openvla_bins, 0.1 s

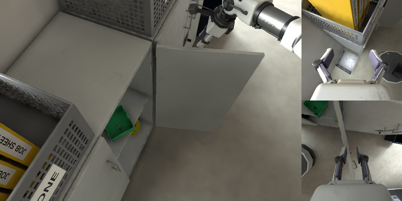R 185 -217 837, -24 24 94, 26 -92 30, 28. L -368 364 277, -13 -25 96, 99 4 14, 96. Camera 1540, -2 -46 -89

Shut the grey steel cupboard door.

145 123 135 127 134 122 75 128 128 128 128 128 128 255
